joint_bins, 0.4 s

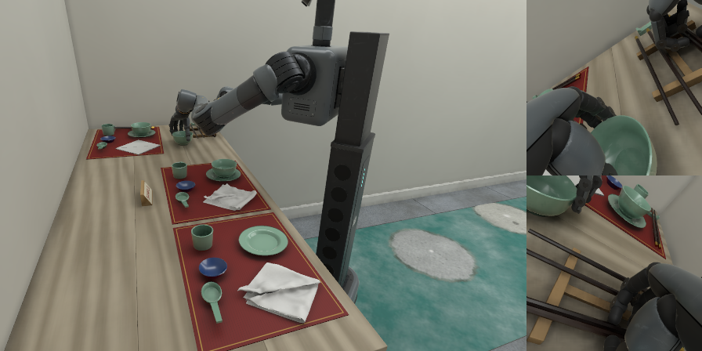R joints 38 33 -33 72 53 -54 -9, 696 -197 792, 0 0 -100, 84 55 0, 6, tips 17 26 107, 25 53 108, 6 44 75, -13 40 66. L joints 49 25 -53 76 36 -56 29, 681 14 823, 0 0 -100, -89 45 0, 93, tips 17 12 122, 28 -96 125, 6 -97 125, -17 -93 121. Torso joints 639. Base. Camera -336 1157 1319, 41 -81 -42, -88 -47 5

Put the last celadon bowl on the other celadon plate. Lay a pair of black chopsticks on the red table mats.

128 128 128 127 128 128 128 0 128 132 127 127 125 126 128 128 125 128 128 124 128 128 128 127 128 128 128 196 129 119 131 128 135 128 128 134 128 128 133 128 128 128 128 128
